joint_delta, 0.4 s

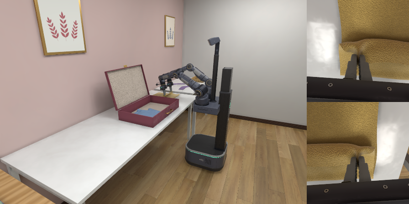R joints -3 57 2 57 -21 80 13, 584 -184 842, -20 0 -98, -1 -100 0, 4. L joints -19 67 0 47 -15 84 24, 585 23 843, -20 0 -98, -1 -100 0, 4. Torso joints 443. Base. Camera -423 2139 1501, 46 -83 -31, -88 -48 -2

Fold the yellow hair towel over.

R508538497476499487494496 L510542497465499496491496 B500500500
